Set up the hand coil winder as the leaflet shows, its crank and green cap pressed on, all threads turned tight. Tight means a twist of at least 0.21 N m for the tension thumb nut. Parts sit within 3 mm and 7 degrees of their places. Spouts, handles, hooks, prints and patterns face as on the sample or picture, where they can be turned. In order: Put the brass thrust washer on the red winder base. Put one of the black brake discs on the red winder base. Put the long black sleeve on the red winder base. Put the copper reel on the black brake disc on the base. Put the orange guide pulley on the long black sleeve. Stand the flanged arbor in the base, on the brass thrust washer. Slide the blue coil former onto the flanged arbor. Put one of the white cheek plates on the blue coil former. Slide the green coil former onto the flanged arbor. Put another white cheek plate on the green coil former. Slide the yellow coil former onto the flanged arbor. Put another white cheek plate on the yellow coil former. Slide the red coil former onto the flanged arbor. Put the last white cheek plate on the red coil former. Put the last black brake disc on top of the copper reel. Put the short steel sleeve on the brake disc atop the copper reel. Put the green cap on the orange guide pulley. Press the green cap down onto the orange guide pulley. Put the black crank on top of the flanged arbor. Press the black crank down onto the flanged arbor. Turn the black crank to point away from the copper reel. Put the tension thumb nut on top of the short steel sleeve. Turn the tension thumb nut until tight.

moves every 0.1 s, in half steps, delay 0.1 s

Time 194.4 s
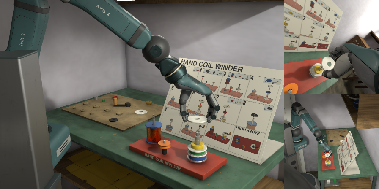C516 R540585469501600500600499495051t515513624i524579626m507579625e436485470

hold
R500522500
R502546499
R502554499
R502550499
R500536500
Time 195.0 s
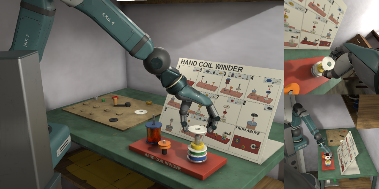C516 R540595469501600500600499495051t515513624i524579626m507579625e441486470

R498524501
hold
R500502500
hold
hold
R500512500
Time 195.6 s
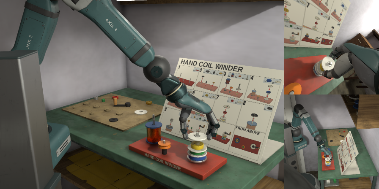C516 R540599469501600500600499495051t515513624i524579626m507579625e445488470

R500524500
R500526500
R500518500t501514498i499493499m500494499
R500510500t500505500i500498500m500498500
Rt500499500i500501500m500501500
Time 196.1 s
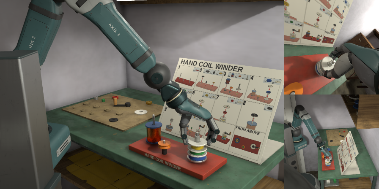C516 R540604469501600500600499495051t515513624i524579626m507579625e448489470

R500500500t500497500i500503500m500503500
Rt500495500i500505500m500505500
Rt500493500i500509500m500509500
Rt500495500i500507500m500506500
Rt500498500i500503500
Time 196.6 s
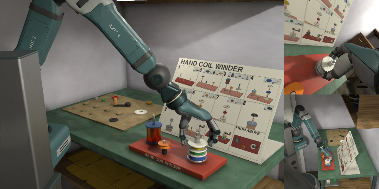C516 R540604469501600500600499495065t515506625i524586626m507587626e449489470

hold
hold
R500482500
R500462500
R498438501
R497422505t501505500i500495500m500494500
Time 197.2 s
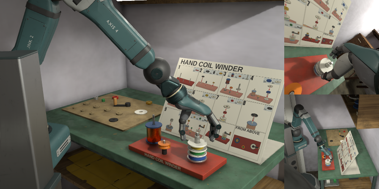C516 R540598469502600500600498495068t515505625i524588626m507588625e446488470

R490428520500496500500t501511500i500489500m500488500
R482442542500490500500t500511500i500489500m500488500
R472464567500484500500t500502500i499500500m500499500
R462484587501480502500t500507499i499497499m500497499
R457500597501476502500t500503500i500497500m500498500
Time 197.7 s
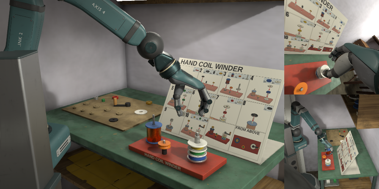C516 R535583480502600500600498504050t515514625i524579626m507578626e432484472

R459508603500474500500
R457512603500474500500t500505500i500497500m500497500
R455510604501476502500t500501500i500499500m500499500
R455510604503474501500m500501500
R455512604501474502500t500498500i500501500m500501500
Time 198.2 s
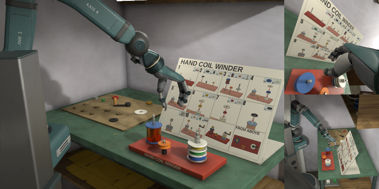C516 R524585506501600500596499528039t515520624i524575625m507574625e426483475

R456512606501474502500
R456512606502474499500
R454512606502474499500
R453512605501474502500
R454512606501474502500
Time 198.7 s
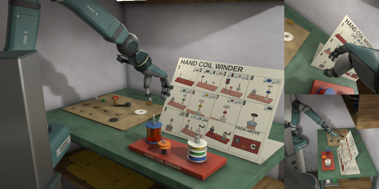C516 R512588533501600500586499551042t515518624i524575625m507575625e427483479

R453514605500474500500
R453512605502474499500
R453512605503476501500
R451512605503478501500
R453512605503478501500
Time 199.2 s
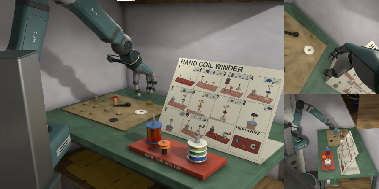C516 R500591560501600500572500570042t515518624i524575625m507575625e431485487

R453512605500478500500
R450512603500478500500
R452512603502480499500
R452512603502482499500
R452512603501482502500
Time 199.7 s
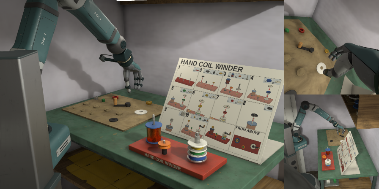C516 R488594587501600500556500583042t515518624i524575625m507575625e434489500

R452512601500482500500
R452512601502484499500
R454512600502484499500
R454512600500486500500
R454512600501486502500
